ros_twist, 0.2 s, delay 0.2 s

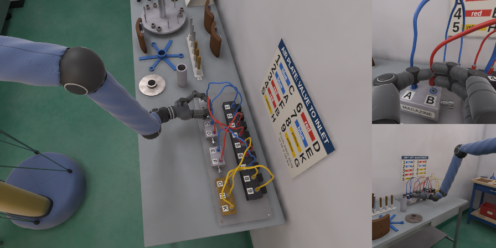R 384 -1137 96, 49 -87 -9, -87 -49 -4, 1, tips 0 -15 159, 15 5 160, -15 12 160. Base. Camera -246 -1127 1041, 46 8 -88, 14 -99 -1

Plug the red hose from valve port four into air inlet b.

twist: {linear: {x: -0.004, y: -0.003, z: -0.013}, angular: {x: 0.06, y: 0.15, z: 0.00}}
gripper: {position: 0.000}
thumb: {thumb_x: 0.000, thumb_y: 0.000, thumb_z: 0.000}
index: {index_x: 0.000, index_y: 0.000, index_z: 0.000}
middle: {middle_x: 0.000, middle_y: 0.000, middle_z: 0.000}
cmd_vel: {linear: {x: 0.000, y: 0.000}, angular: {z: 0.00}}
